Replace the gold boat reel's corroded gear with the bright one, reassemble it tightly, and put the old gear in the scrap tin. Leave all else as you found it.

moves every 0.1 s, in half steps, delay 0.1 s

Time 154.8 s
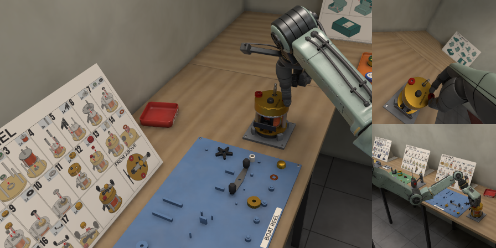C537 R554629447500600502542498591002t513540650i528570650m508553584r487550575e584598344

Rt501513498i501489497
Rt497503499i503499500
Rt495500499i504502500
Rt496498500i504503500
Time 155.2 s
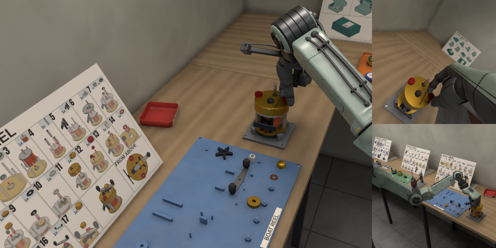C537 R554629447500600502542498591000t507544649i533566649m508553584r487550576e584598344

Rt501495500i500505500
Rt508492500i493508500
Rt514492500i486508500
Rt514494500i486506500
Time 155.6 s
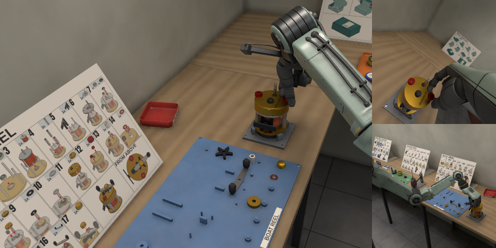C537 R554629447501600502542498591003t507540649i534572649m508553584r487550576e584598344

Rt509500500i492499500
Rt504506499i498493499
Rt503512498i501488498
Rt501513498i502489498
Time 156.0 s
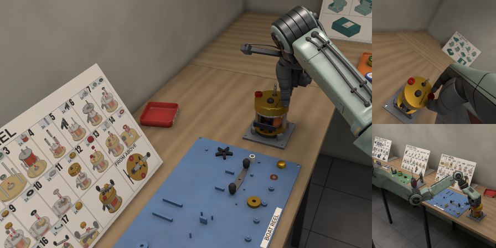C537 R554629447501600502542498591010t519535649i521574649m508553584r487550576e584598344

Rt501511498
Rt500511498
Rt499511497i503491497
Rt498512497i504491497
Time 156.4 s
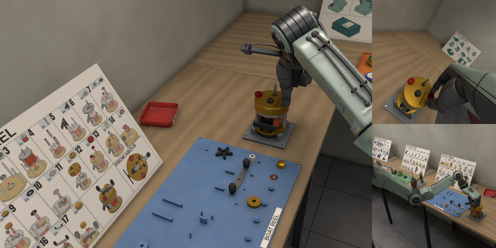C537 R554629447501600502542498591005t517538649i522571650m508553584r487550576e584598344

Rt498513498i505490497
Rt499513498i505489497
Rt500513498
Rt501513498i502489497
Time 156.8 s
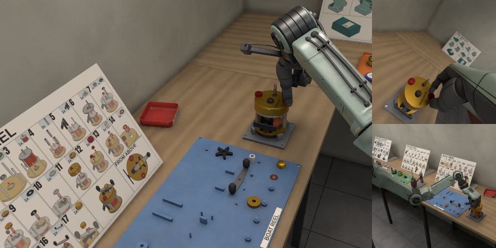C537 R554629447500600502542498591002t511540649i528570650m508553584r487550576e584598344

Rt497503500i503498500
Rt496501500i504500500
Rt496499500i505502500
Rt499497500i502504500
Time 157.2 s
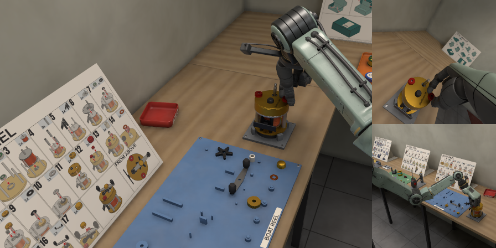C537 R554629447500600502542498591000t506544649i534567650m508553584r487550576e584598344

Rt505493500i495507500
Rt512491500i488508500
Rt515493500i486507500
Rt511497500i490502500
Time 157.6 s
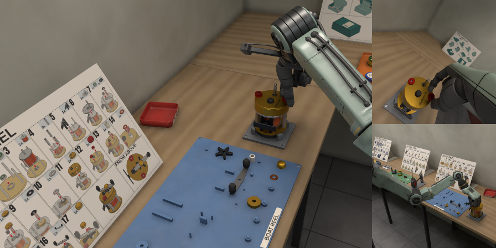C537 R554629447500600502542498591006t510538649i531574649m508553584r487550576e584598344

Rt506504499i496496499
Rt503510498i500490498
Rt503513498i501488498
Rt501512498
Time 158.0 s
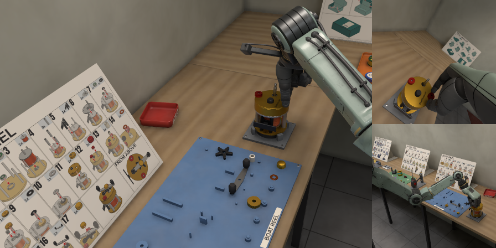C537 R554629447501600502542498591008t518535649i522573649m508553584r487550576e584598344

Rt500510498i502491498
Rt498511498i503491498
Rt498511498i505491497
Rt497512498i505490497
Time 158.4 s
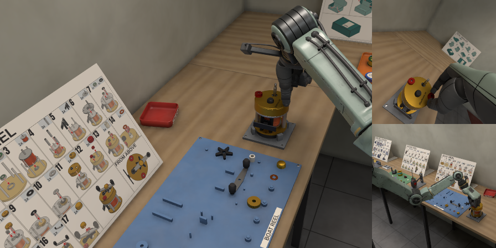C537 R554629447500600502542498591005t517538649i522571650m508553584r487550576e584598344

R500502500t498513498i505490497
Rt499513498i503489497
Rt500513498i502489497
hold
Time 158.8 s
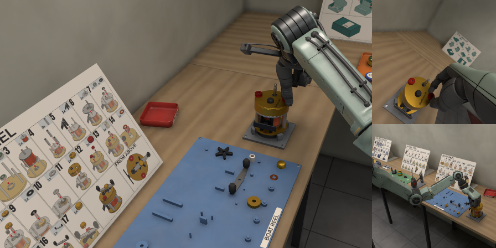C537 R554629447500600502542498591000t510542649i530568649m508553584r487550576e584598344

Rt497502500i503499500
Rt495499500i504502500
Rt497498500i504503500
Rt502494500i499506500
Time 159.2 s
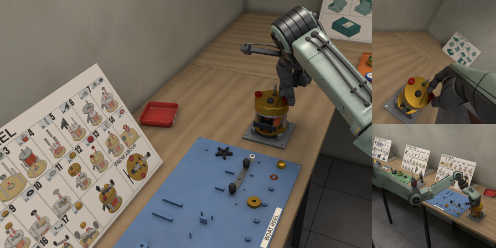C537 R554629447500600502542498591000t506544649i534566649m508553584r487550576e584598344

Rt509492500i491508500
Rt514492500i486508500
Rt514496500i488504500
Rt508501500i493498500
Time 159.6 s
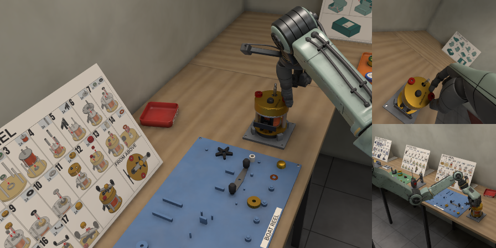C537 R554629447500600502542498591008t513537649i528575649m508553584r487550576e584598344

Rt504507499i499492499
Rt503512498i501488498
Rt501512498i502490498
Rt500511498
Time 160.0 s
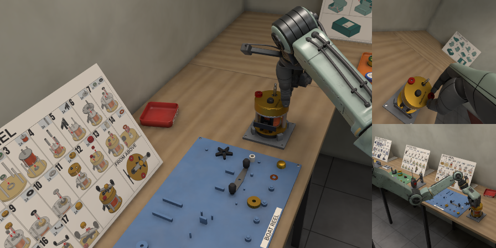C537 R554629447501600502542498591007t518536649i522572649m508553584r487550576e584598344

Rt500511498i503491498
Rt499511497i503491497
Rt498512498i504490497
Rt498513498i504490497
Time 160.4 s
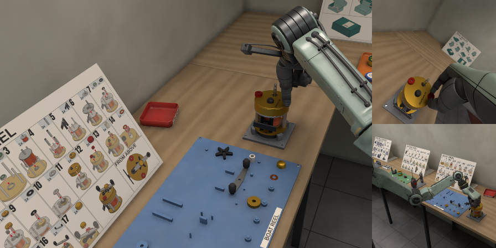C537 R554629447500600502542498591004t516539649i524571650m508553584r487550576e584598344

Rt499513498i504489497
Rt500513498i503489497
Ri502489497
Rt498502500i503498500
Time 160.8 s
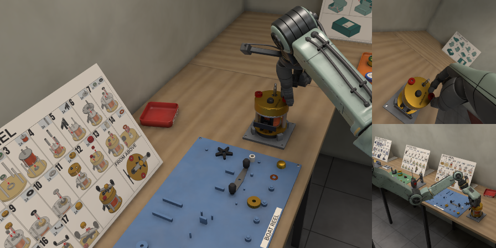C537 R554629447500600502542498591000t508543649i531568650m508553584r487550576e584598344

Rt497499500i504501500
Rt496498500i504502500
Rt500496500i501504500
Rt506492500i494507500
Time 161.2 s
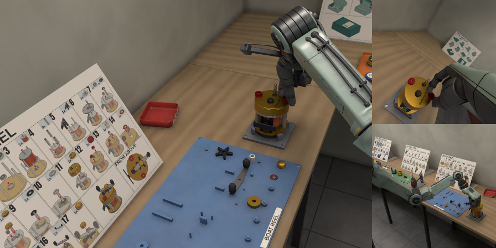C537 R554629447500600502542498591000t504544649i536567650m508553584r487550576e584598344

Rt513491500i487508500
Rt515493500i486506500
Rt511499500i491501500
Rt505505499i497495499
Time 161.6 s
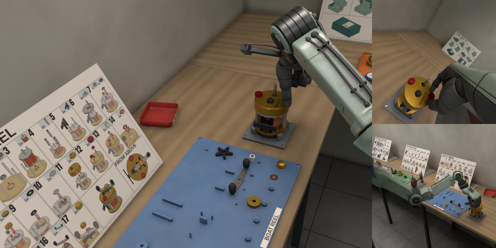C537 R554629447500600502542498591010t516535649i525576650m508553584r487550576e584598344

Rt503511498i501489498
Rt503513498i502489498
Rt500512498i501491498
hold
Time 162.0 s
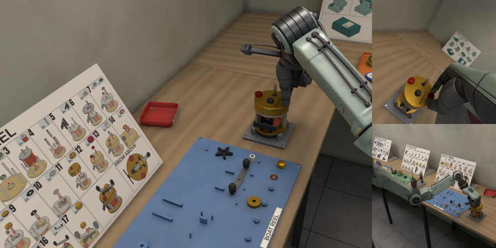C537 R554629446501600502542498591007t518537649i522572649m508553584r487550576e584598344

Ri502492498
Rt501510498
Rt501510498i503491497
Rt500510498
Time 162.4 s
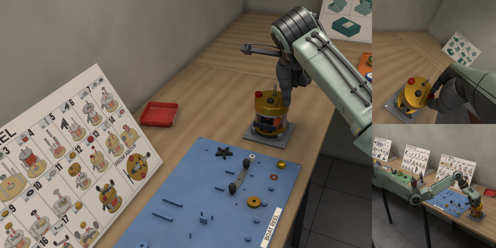C537 R554629447501600502542498591005t516538649i523571650m508553584r487550576e584598344

Rt500511498i503491497
hold
hold
Rt503506499i500496498
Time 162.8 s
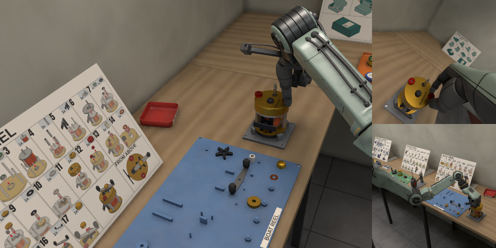C537 R554629447500600502542498591003t513540649i526570650m508553584r487550576e584598344

Rt501499500i501502500
Rt499495500i502505500
Rt500495500i501504500
Rt502496500i498504500
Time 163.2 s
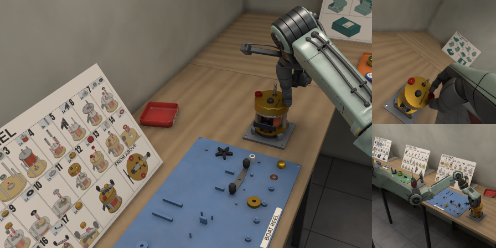C537 R554629447500600502542498591005t513538649i528573650m508553584r487550576e584598344

Rt505498500i495502500
Rt506499500i494502500
Rt499500500i501500500
Rt501500500i499501501m500499503r500499502
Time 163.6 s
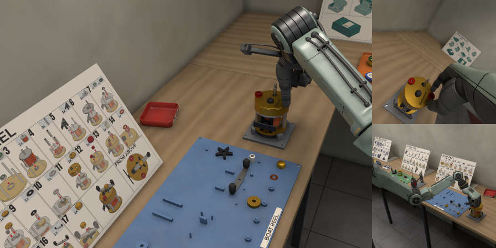C537 R554629447500600502542498591011t517534649i524577649m508553584r487550576e584598344

Rt502500500i497501501m500499505r500499504
Ri496501501
Rt502506500i498498500
Rt501502500i500495500
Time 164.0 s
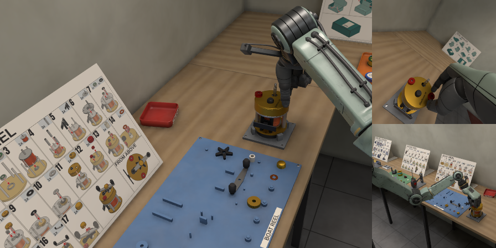C537 R554629447500600502542498591012t518534649i521578651m508552589r487549579e584598344

Ri500493500
Ri500493499
R498500502500494498500i501493499
R498500502500480498500t501504499i500497499
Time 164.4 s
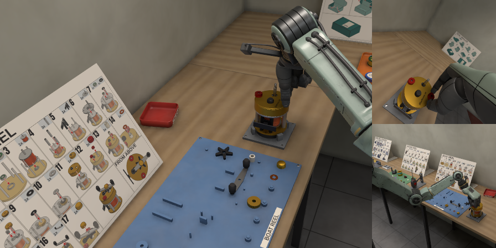C537 R554629447501600502542498591008t518535649i521572651m508552589r487549579e584598344

R500500500500472500500t502508498i501494498m500500499r500500499
R500500498500470502500t502511497i501492497m500500496r500500496
R500500500500468502500
R500500500500468500500t501508498m500500496r500500496
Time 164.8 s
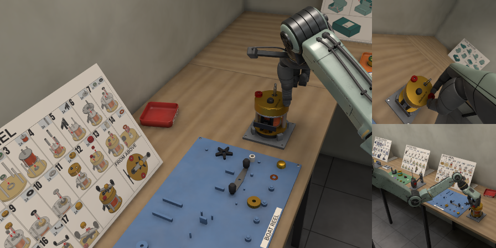C537 R554629447501600502524498597005t519537649i521571650m508552588r487549578e587600342

R500500500500470500500m500500496r500500497
R500500500500470502500m500500496r500500497
R502498500500468502500m500500496r500501497
R502498500500468500500
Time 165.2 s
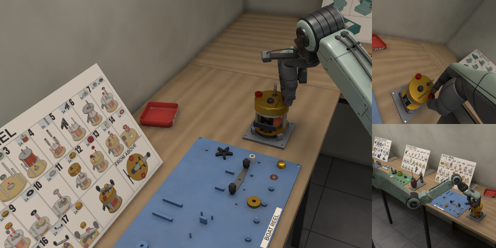C537 R554629447500600502500498600005t519537648i521571650m508553582r487549573e591602342

R500500500500476500500m500500496r500501497
hold
Rt501507498i501493498m500501497r500501497
Rt501504499i501495499m500501500r500501499
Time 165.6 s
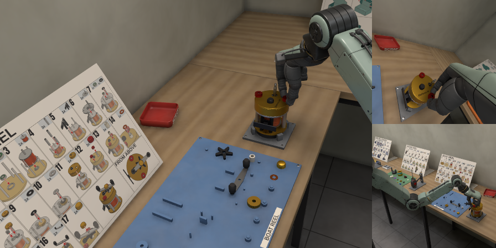C537 R554629447500600502483498598005t519537649i521571650m508553578r487550570e593602342

Rm500500502r500500501
R500490500m500500503r500499503
R500470500m500500503r500499503
R497456492
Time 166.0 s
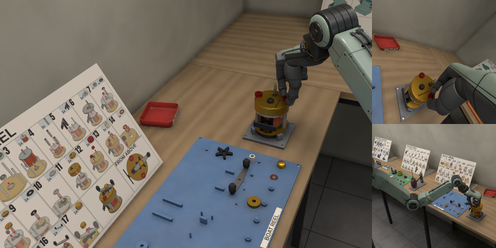C537 R554628447500600502483498599006t519537648i522571650m508553579r487550570e593602342

R490452481500504500500
R476466457500510500500
R459484429498516500500
R449502410498520500500t500506499i501493498
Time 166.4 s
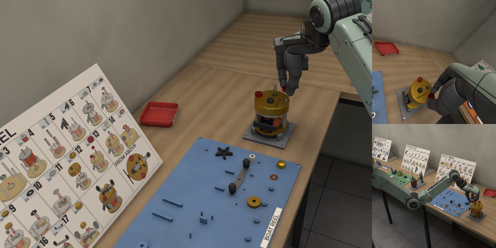C537 R551619442500600502487498599006t519537649i522571650m508553581r487550572e591602341

R446510404500522498500t500507499m500500499r500500499
R448522406498522498500i501492498m500500498r500501498
R451538412498522500500t501509498i501491497m500500497r500501497
R456556421498522500500m500500497
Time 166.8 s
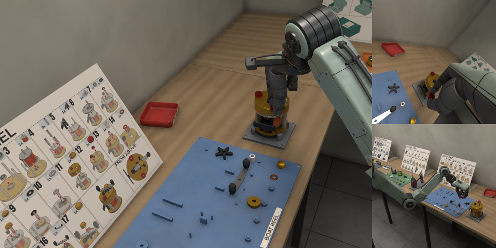C537 R540621422500600502503498600006t518537649i522570650m508553580r487550571e585608329

R459570427498520498500r500501498
R464580438498516498500i501492498m500501498
R471588449498514500500
R480584462498512500500
